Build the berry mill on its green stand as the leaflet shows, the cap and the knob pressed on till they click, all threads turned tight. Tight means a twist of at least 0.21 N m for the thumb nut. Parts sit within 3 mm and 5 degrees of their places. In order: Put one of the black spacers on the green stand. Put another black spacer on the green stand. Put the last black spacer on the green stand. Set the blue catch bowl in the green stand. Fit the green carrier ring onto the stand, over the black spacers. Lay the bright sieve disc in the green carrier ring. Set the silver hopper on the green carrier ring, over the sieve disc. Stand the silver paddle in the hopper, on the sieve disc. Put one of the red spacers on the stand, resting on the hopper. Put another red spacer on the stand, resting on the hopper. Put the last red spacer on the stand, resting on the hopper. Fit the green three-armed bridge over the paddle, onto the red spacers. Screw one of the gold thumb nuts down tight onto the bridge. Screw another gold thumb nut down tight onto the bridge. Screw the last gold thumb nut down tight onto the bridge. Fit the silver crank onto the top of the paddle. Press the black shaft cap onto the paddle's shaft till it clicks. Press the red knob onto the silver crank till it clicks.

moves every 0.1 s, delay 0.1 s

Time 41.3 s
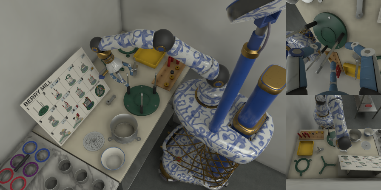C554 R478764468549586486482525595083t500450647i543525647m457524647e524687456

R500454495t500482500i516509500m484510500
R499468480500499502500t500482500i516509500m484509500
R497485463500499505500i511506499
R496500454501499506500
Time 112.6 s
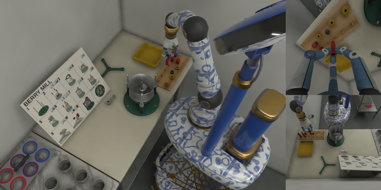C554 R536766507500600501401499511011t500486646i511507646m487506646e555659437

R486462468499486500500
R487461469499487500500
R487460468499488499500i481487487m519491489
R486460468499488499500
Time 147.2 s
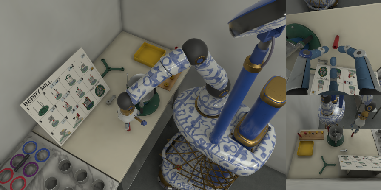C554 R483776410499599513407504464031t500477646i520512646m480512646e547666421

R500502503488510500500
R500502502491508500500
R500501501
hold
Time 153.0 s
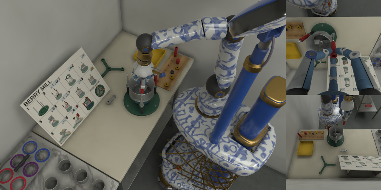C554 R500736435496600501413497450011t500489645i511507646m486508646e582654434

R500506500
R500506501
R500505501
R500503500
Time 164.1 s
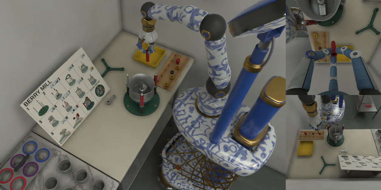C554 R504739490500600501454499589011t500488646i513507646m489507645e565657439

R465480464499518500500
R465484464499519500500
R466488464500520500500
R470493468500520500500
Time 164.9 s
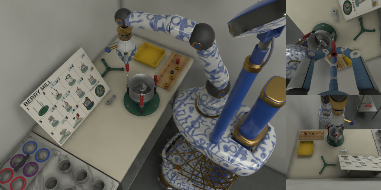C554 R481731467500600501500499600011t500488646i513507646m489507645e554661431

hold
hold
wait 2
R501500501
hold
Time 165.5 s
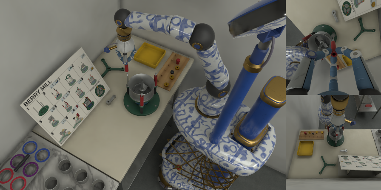C554 R481731467500600501500499600011t500488646i513507646m489507645e554661431

hold
hold
R501505499501500501500t501513493i479490487m517491490
R503509499502499502500
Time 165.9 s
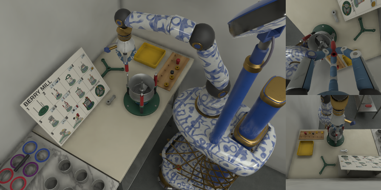C554 R481733467499600502500498600011t500488646i513508646m488507645e555661431

R502509499502499502500
R501507500
R500507500
R500506500
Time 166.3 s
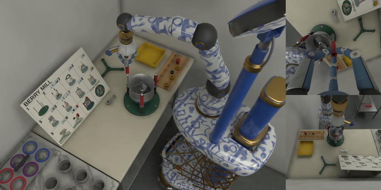C554 R481736467498600503499497600011t500488646i513508646m488507645e556660431

R500507500
R500509500
R500511500
R500513500
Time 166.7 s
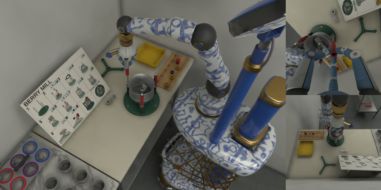C554 R481740467498600503499497600011t500488646i513508646m488507645e555661431

R500519500e494503495
R501528500
R499537500t500514493i482487488m518492489
R500539501t500513493i483485488m518495490
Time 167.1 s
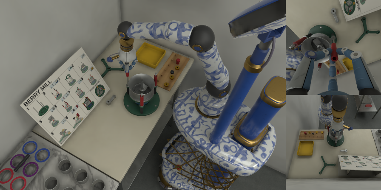C554 R481752467498600503499497600010t500489645i512510646m488504645e552662429

R501529501
R501521500
R500516500
R500511500i483484488m518496490
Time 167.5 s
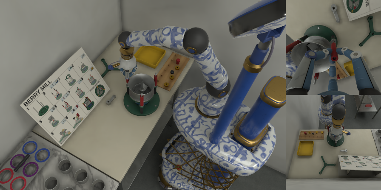C554 R481761467498600503499497600010t500489645i512510646m488504645e548664429

R501506500
Ri483483487m519497490
hold
R500499500
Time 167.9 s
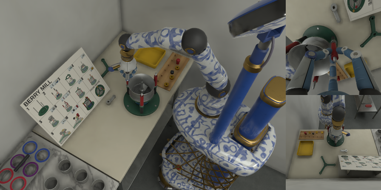C554 R482762467498600503499497600010t500489645i514508646m490506644e548664429

hold
Ri480485487m517496491
R499499500
hold
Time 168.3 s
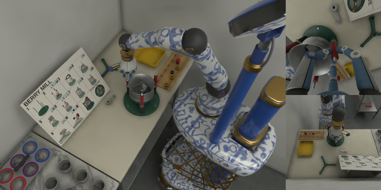C554 R482762467498600503499497600011t500489645i514508646m490506645e548664429

hold
Rt500510495i485489491m513496494
Rt500503498i494496497m505499498
Rt500499500i501500500m499500500
Rt500499500i501500500m499501500
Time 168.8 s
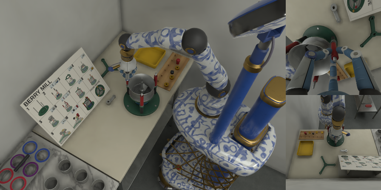C554 R482762467498600503499497600013t500487645i515509647m488506645e548664429

Rt500498500i502500500m499501500
Rt500498500i502500500m499502500
Rt500497499i503501499m498502499
R500500500t500497500i502501500m498502499
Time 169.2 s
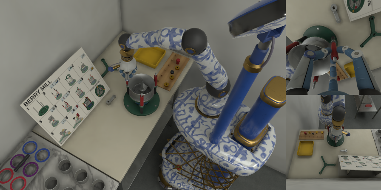C554 R481762467498600503499497600017t500485645i517509647m487508646e548664429

Rt500497500i501501500
Rt500497501m498501501
Rt500497501m498501501
Rm498501502
hold
R500500500m497501501
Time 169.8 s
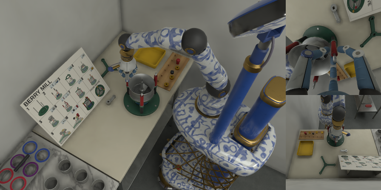C554 R481762467498600503499497600024t500480646i518510647m484510646e548665429

hold
R500498500t500497500i502501500m495502500
R500489500t500491501i507504500m489505501
R500478501t500489500i508505500m486507500
R495469509500499500500t500492500m492504500
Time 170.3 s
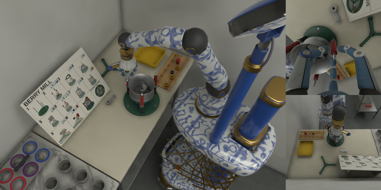C554 R481757467498600503499497600040t500472647i523513647m474514647e549664429

R488468519500498500500m498501500
R480485531500496499500
R474504539499494499500m502500500
R471517544499493499500m501500500
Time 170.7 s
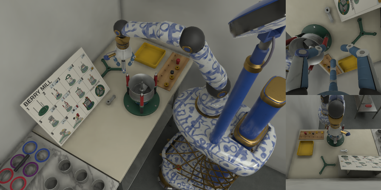C554 R472752481499600502492498600046t500469646i527515647m472516647e541668435

R472521544500493500500
R473522543500494500500
R473522543500494500500
R472525542500494501500
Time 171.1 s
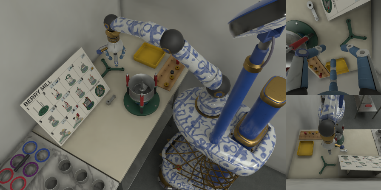C554 R461761499501600501483499599046t500469646i527515647m473516647e526683448

R474529540500494501500
R477535534500495501500
R480542528500496501500
R484545519
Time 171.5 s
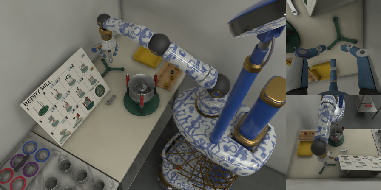C554 R452777513501600500477500597046t500469646i527515647m473516647e517703463

R489544511500499501500
R493537506
R496528503
R498514501
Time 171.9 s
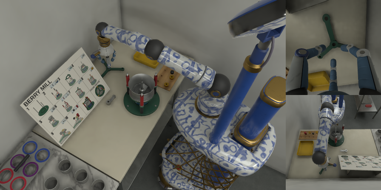C554 R450790515501600500476500597046t500469646i527515647m473516647e515714467

hold
R500500500
hold
hold
hold
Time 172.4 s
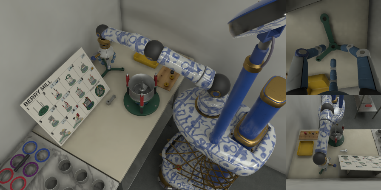C554 R450791515500600500476500597046t500469646i527515647m473516647e514715467

R500506500
R500513500
R500516500
R500515500
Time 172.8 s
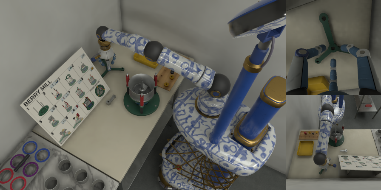C554 R450796515500600500476500597046t500469646i527515647m473516647e514717467

R500513500
R500511500
R500506500
R500502500
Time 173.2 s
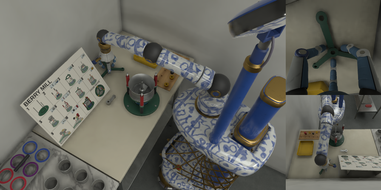C554 R450800515500600500476500597046t500469646i527515647m473516647e513719468

Rt500502500i498499500m502499500
Rt500505500i496498500m504498500
Ri496498500
Rt500505500i496498500m504498500
Rt500505500i496498500m504498500
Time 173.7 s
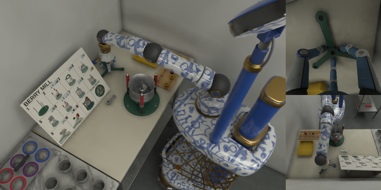C554 R450800515500600500476500597038t500474646i523513646m476514647e513719468

Rt500505500i496498500m504498500
Rt500505500i496498500m504498500
Rt500505500i496497500m504498500
Rt500501500i496497500m504498500
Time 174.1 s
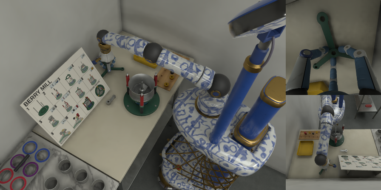C554 R449800515500600500476500597029t500479647i519511647m480512647e513719468

Rt500503499i497498499m503498499
Rt500509496i489494495m510493495
Rt500515493i482490490m517490490
Rt500517492i480489488m519488489
Ri481489489m519489489
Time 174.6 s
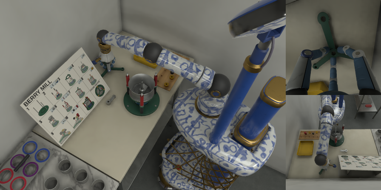C554 R449800515500600500476500597025t500480646i517510646m481511646e513719468

hold
Rt500515493
hold
R500499500
R501489500e500494495
R502477499
R503463498
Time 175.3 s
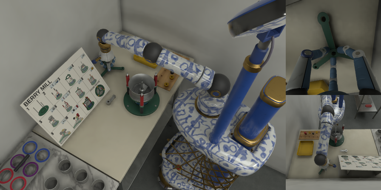C554 R450796515500600500476500597025t500480646i517510646m481511646e514716466

R505453497
R508448494500499500500
R512447489500498500500
R517451482500496500500
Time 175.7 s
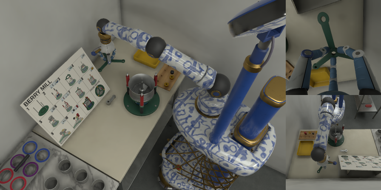C554 R454772511499600501474499597025t500480646i517510646m481511646e518702462

R523457475500493499500
R528463469500491499500
R532470465499490499500
R534474462499490499500
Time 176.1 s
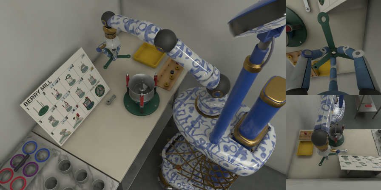C554 R464759500499600500463499593025t500480646i517510646m481511646e528681450

R534476462500490499500e534464471
R534476461500489498500
R534477461499488498500
R534477461499489499500
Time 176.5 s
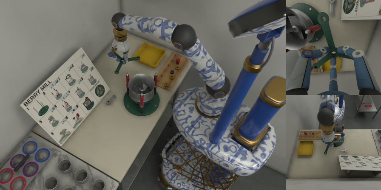C554 R480748481499600500447499585025t500480646i517510646m481511646e544666439

R534476461500489499500
R533476461500489498500
R533479462499489498500
R531490464499489499500
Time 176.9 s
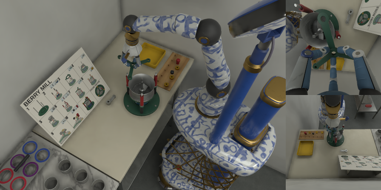C554 R492739467500600501436499577025t500480646i517510646m481511646e565657435

R528502468500491499500
R517513479500494499500
R507518491i482488490m519489490
R502514498
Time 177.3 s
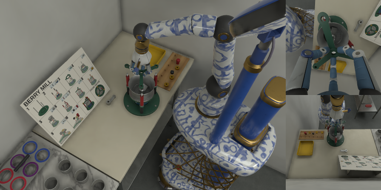C554 R500743457500600501429499570025t500480646i517510646m481511646e574655435

hold
hold
hold
R499504499
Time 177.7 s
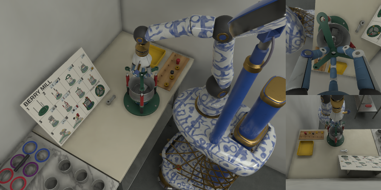C554 R500745457500600500429500570025t500480646i517510646m482511646e574655435

R500507497
R500507498
R500505499
R500504500
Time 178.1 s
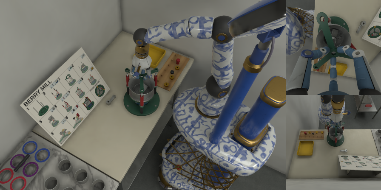C554 R500748456500600500429500570025t500480646i517510646m482511646e573655435

R500504500
R500505500
R500506500
R500507500
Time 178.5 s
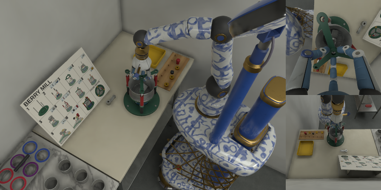C554 R500750456500600500429500570025t500480646i517510646m482511646e572656435

R500506500
R500506500
R500506500
hold
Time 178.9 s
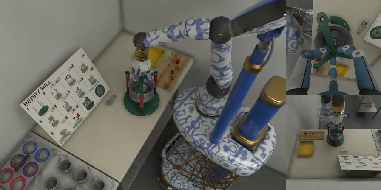C554 R500753456500600500429500570025t500480646i517510646m482511646e570656434

hold
hold
hold
R501502500i481490490m518488490
R501505500501500500500
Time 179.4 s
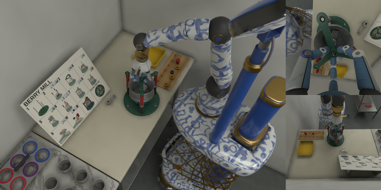C554 R500754456500600500429500570025t500480646i517510646m482511646e570656434

R501507501
R500507501
R500507500
R500507500
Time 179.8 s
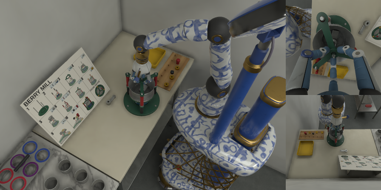C554 R500756456500600501429499570024t500481646i517510646m482511646e569656434

R500507500
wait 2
R500504500
R500502500
R500501500
R500500500500500501500
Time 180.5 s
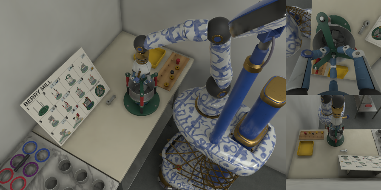C554 R500756456500600501429499570024t500481646i517510646m482511646e569656434

R500502500
R500505500m519489490
R500507500
R500509500
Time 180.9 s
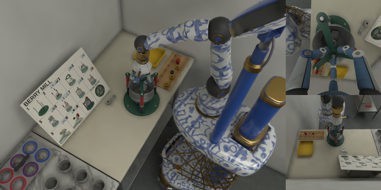C554 R500756456499600501429498570024t500481646i517510646m482511646e570656434

hold
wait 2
R500504500
R500502500
R500501500
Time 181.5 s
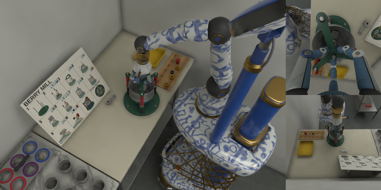C554 R500757456499600501429498570024t500481646i517510646m481511646e570656434

R500500500
R500502500
R500505500
R500507500
R500509500
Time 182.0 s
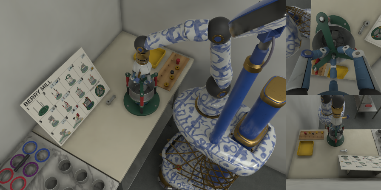C554 R500757456499600501429498570024t500481646i517510646m481511646e569656434

hold
hold
hold
Rt500511495i486492493m515491493
